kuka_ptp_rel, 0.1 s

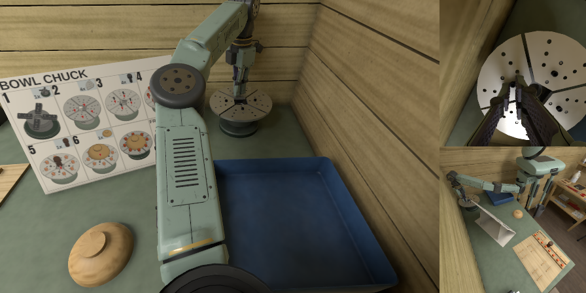R joints -16 109 91 45 76 103 29, 880 -90 975, 0 0 -100, -86 -51 0, 8. Torso joints 599. Base. Head -2 45. Camera 237 -3 1331, 71 -2 -71, -3 -100 0

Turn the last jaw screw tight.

PTP_REL {A1 0.51, A2 -0.24, A3 -0.37, A4 -1.02, A5 0.65, A6 0.38, A7 12.99}
GRIP(0.0)
